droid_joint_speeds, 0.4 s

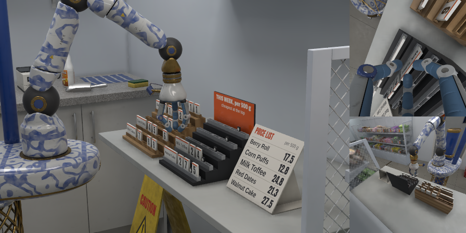R joints 5 16 1 112 0 50 -20, 474 -25 129, 4 1 -100, 96 28 4, 22, tips 0 -19 146, 16 9 146, -16 10 147. Torso joints 535. Base. Camera 193 -1664 571, 16 96 -24, 98 -17 -2

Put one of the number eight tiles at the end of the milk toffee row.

[-0.37, -0.20, 0.16, 0.35, -0.06, -0.20, 0.56, 0.85, 0.000, 0.000, 0.000, 0.000, 0.000, 0.000, 0.000, 0.000, 0.000, 0.000, 0.000, 0.000, 0.000]
